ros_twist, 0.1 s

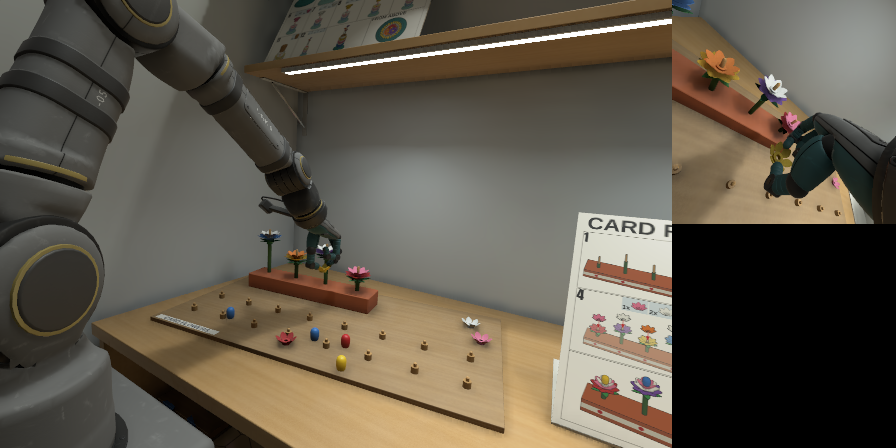R 543 45 112, -1 0 -100, 98 -19 0, 13, tips 14 20 91, 14 56 92, 5 36 58. Base. Camera -11 -340 314, 83 54 -16, 55 -83 5

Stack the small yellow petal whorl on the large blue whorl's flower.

twist: {linear: {x: 0.060, y: 0.208, z: 0.117}, angular: {x: -0.05, y: 0.05, z: 0.35}}
gripper: {position: 0.010}
thumb: {thumb_x: 0.000, thumb_y: 0.000, thumb_z: 0.000}
index: {index_x: 0.000, index_y: 0.000, index_z: 0.000}
middle: {middle_x: 0.000, middle_y: 0.000, middle_z: 0.000}
cmd_vel: {linear: {x: 0.000, y: 0.000}, angular: {z: 0.00}}
